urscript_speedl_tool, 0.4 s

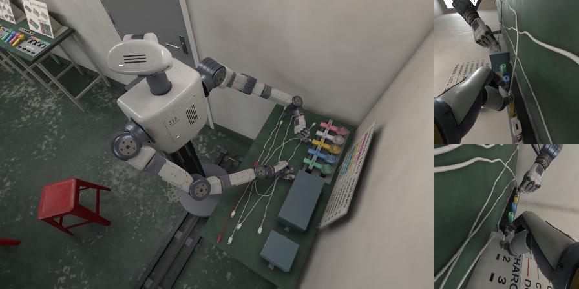R 266 1160 458, 74 57 -36, 48 -6 88, 4, tips 15 33 124, 16 59 125, 7 45 63, -10 43 56, -22 42 51. L 400 1162 678, 67 53 -52, 54 13 83, 2, tips 15 -35 124, 17 -58 125, 7 -45 63, -10 -43 56, -22 -42 51. Base. Camera 1214, -10 86 50, 99 11 0

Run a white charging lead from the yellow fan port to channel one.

speedl(in_tool([0.001, -0.001, 0.006, 0.00, 0.00, -0.04]), a=5) # right
rq_move(255) # right
set_thumb([-0.001, 0.011, -0.006]) # right
set_index([0.001, -0.011, -0.005]) # right
set_middle([0.000, 0.000, 0.000]) # right
set_ring([0.000, 0.000, 0.000]) # right
set_little([0.000, 0.000, 0.000]) # right
speedl(in_tool([-0.002, 0.000, 0.005, 0.00, -0.01, 0.08]), a=5) # left
rq_move(255) # left
set_thumb([0.000, 0.000, 0.000]) # left
set_index([0.000, 0.000, 0.000]) # left
set_middle([0.000, 0.000, 0.000]) # left
set_ring([0.000, 0.000, 0.000]) # left
set_little([0.000, 0.000, 0.000]) # left
set_base([0.000, 0.000, 0.000])
